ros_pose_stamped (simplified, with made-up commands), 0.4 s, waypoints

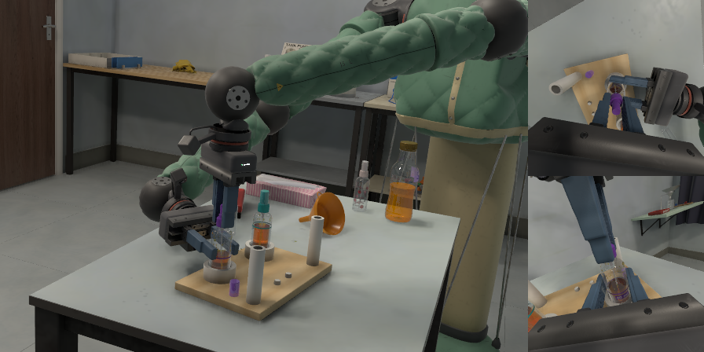R 1047 78 69, 15 98 -14, 99 -15 0, 35. L 1046 75 124, 0 0 -100, -26 -97 0, 20. Base. Camera 1727 757 449, -73 -64 -25, -67 73 9
right_pose: {position: {x: 1.0469, y: 0.0780, z: 0.0688}, orientation: {x: -0.573, y: -0.491, z: -0.497, w: 0.429}}
right_gripper: {position: 0.0347}
left_pose: {position: {x: 1.0459, y: 0.0754, z: 0.1244}, orientation: {x: 0.991, y: -0.130, z: 0.000, w: 0.001}}
left_gripper: {position: 0.0204}
base: {forward: 0.0000, left: 0.0000, turn_left: 0.000}

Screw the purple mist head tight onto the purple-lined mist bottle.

right_pose: {position: {x: 1.0468, y: 0.0775, z: 0.0691}, orientation: {x: -0.573, y: -0.492, z: -0.496, w: 0.429}}
right_gripper: {position: 0.0325}
left_pose: {position: {x: 1.0467, y: 0.0766, z: 0.1230}, orientation: {x: 0.834, y: -0.552, z: -0.001, w: -0.002}}
left_gripper: {position: 0.0146}
base: {forward: 0.0000, left: -0.0001, turn_left: 0.000}
